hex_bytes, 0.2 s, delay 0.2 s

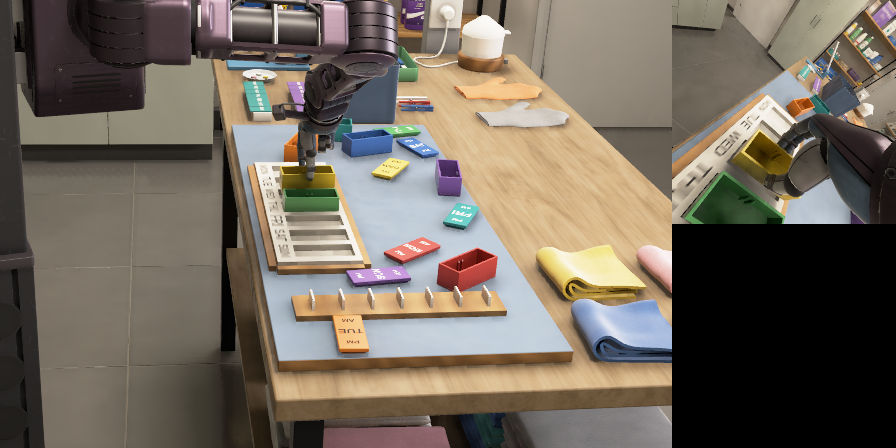R -10 690 1773, 0 100 0, -15 0 99, 35, tips 13 15 105, 20 62 106, 6 63 106, -9 36 47, -18 35 43. Base. Camera 773, 2 41 91, 100 -5 0

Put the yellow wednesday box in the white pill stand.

8057FF8147FE80481CBE6800800800800800800800800800800800800800800800800800800
